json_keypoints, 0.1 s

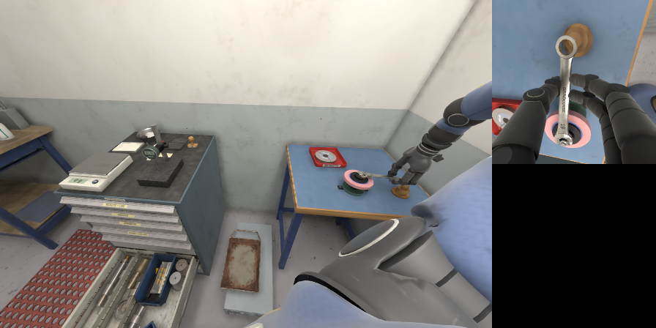R 231 -923 99, 12 -10 -99, -76 63 -16, 11, tips 0 -33 189, 15 1 169, -15 1 169. Base. Head -32 38. Camera 124 -55 629, 67 -41 -62, -52 -85 -1
{"arm": {"points": [216.6, -911.2, 217.1, 242.7, -932.9, 101.0, 219.0, -913.5, 96.2], "thumb": [0.0, -32.6, 189.0], "index": [15.2, 1.1, 169.5], "middle": [-15.2, 0.8, 169.2]}, "base": [0.0, 0.0, 0.000], "head": [-0.550, 0.671]}

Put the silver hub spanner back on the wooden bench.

{"arm": {"points": [215.9, -913.6, 218.0, 238.1, -932.1, 101.1, 222.8, -919.6, 98.0], "thumb": [0.0, -6.3, 183.8], "index": [15.2, -14.5, 160.4], "middle": [-15.2, -14.4, 160.6]}, "base": [0.1, -0.1, 0.000], "head": [-0.548, 0.671]}
